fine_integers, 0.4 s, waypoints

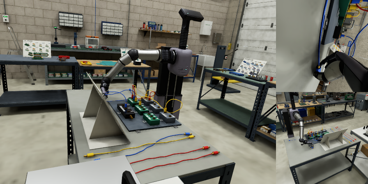R 220 -691 11, 35 -66 -67, 88 47 0, 11, tips 13 23 104, 13 56 105, 5 37 62, -8 34 56. Base. Camera 1552 -763 503, -92 25 -29, 24 97 8
21952,-69136,1079,12249,20287,-5436,1093,1263,2269,10429,1308,5590,10520,523,3655,6195,-816,3395,5552,0,0,0

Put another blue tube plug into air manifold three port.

21942,-69111,1070,12251,20298,-5429,417,1263,2769,10429,1308,5190,10520,519,3649,6146,-814,3395,5562,-15,-8,1
